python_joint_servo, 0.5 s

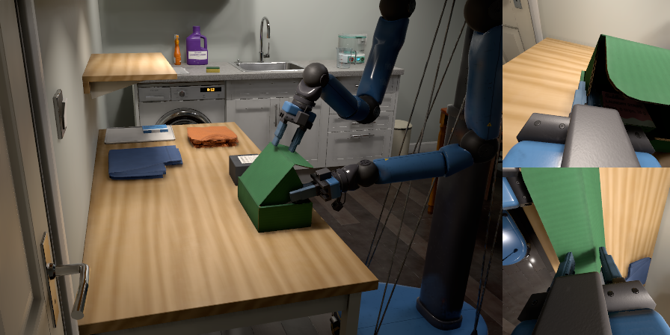R joints -30 16 108 -12 -103 -65, 534 -7 202, 40 0 -92, 92 0 40, 48. L joints -16 -12 93 -81 -17 84, 553 142 101, 98 0 -21, 1 -100 1, 6. Torso joints 735. Base. Camera 983 1282 626, -24 -91 -34, -97 25 1
right.servo_j([-0.518, 0.282, 1.876, -0.203, -1.795, -1.138])
right.gripper.move(0.048)
left.servo_j([-0.286, -0.215, 1.618, -1.408, -0.288, 1.469])
left.gripper.move(0.006)
torso.move(0.735)
base.move(0.000, 0.000, 0.000)

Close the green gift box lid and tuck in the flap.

right.servo_j([-0.523, 0.219, 1.795, -0.288, -1.484, -1.099])
left.servo_j([-0.288, -0.215, 1.620, -1.398, -0.291, 1.460])
left.gripper.move(0.000)
